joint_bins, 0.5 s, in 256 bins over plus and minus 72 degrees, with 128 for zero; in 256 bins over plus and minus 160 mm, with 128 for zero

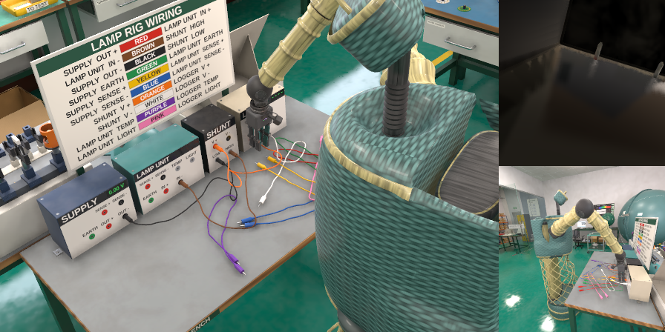R joints 122 43 16 103 -78 -35 52, 717 -433 829, 11 -2 -99, -20 -98 0, 24. Torso joints 700. Base. Camera -321 911 2064, 50 -61 -62, -81 -58 -8

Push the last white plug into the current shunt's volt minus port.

134 130 128 132 129 123 124 56 128 128 128 128
